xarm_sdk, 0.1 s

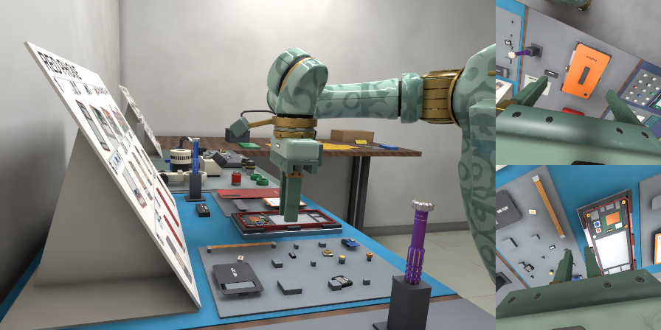R 521 -199 51, 0 0 -100, -26 -97 0, 22. L 535 224 234, 0 0 -100, 0 100 0, 110. Base. Camera 807 268 221, -40 -90 -18, -91 40 5
right.set_servo_cartesian([520.9, -199.2, 51.0, 179.9, 0.1, -14.9])
right.set_gripper_position(171)
left.set_servo_cartesian([535.2, 224.2, 234.2, 180.0, -0.1, -179.9])
left.set_gripper_position(850)
base.move(0.0, 0.0, 0.0)

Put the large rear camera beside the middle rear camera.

right.set_servo_cartesian([500.4, -157.5, 44.4, 179.9, 0.1, -20.4])
left.set_servo_cartesian([535.2, 224.3, 234.0, 180.0, -0.1, -179.9])
